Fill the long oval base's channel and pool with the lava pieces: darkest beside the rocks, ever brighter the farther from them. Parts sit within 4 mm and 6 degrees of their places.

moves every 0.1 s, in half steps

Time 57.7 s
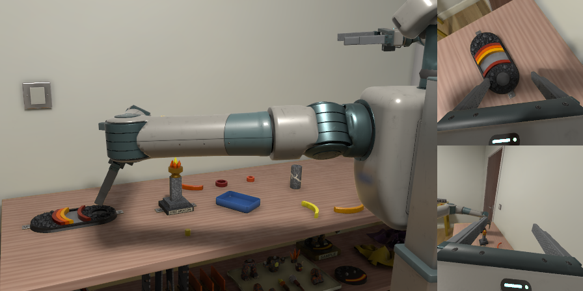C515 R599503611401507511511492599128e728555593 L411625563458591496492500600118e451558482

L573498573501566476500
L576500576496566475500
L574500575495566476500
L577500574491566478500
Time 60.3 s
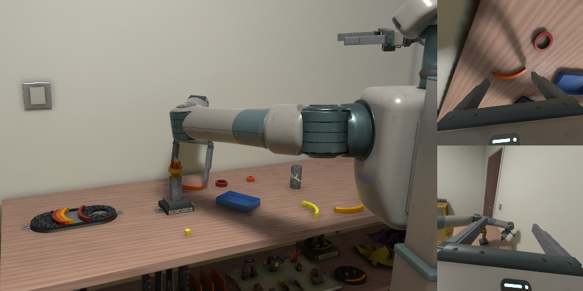C515 R599503611401507512511492599128e728555593 L475629621491596474593499464118e479563552

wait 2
L500510497
L498522496500500503500
L499528494
L500522497
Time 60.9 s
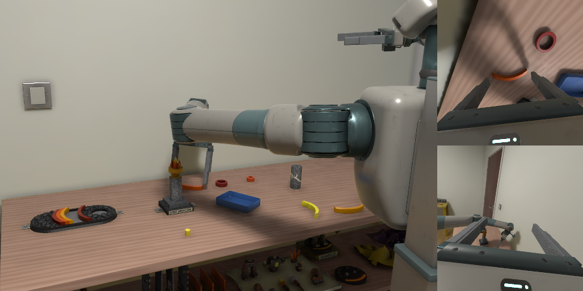C515 R599503611401507512511492599128e728555593 L474632621490596474593500464118e479565552

L500514497
L501510498
L502506497
hold
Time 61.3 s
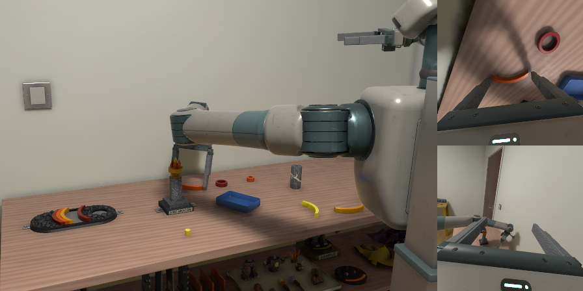C515 R599503611401507511511492599128e728555593 L474635621490596474593500464118e479566552

hold
L501498498
L501498498500500500480
hold
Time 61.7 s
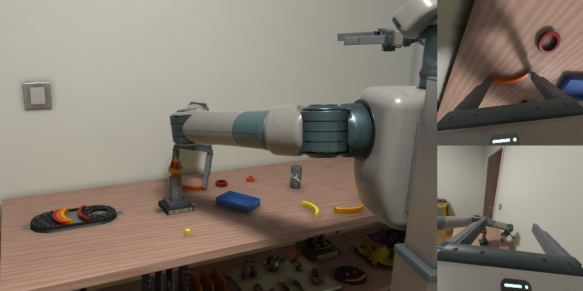C515 R599503611401507511511492599128e728555593 L474636620490596474593500464103e479566552

hold
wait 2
L501498498501500498492
hold
hold
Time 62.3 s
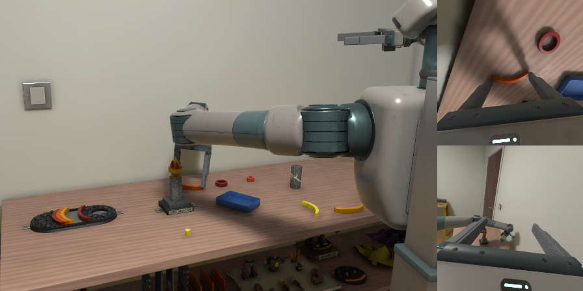C515 R599503611401507511511492599128e728555593 L474636621490596475593500464103e479566552

L502478497
L498460496500502500500
L480448490500504500500
L457452478499510502500
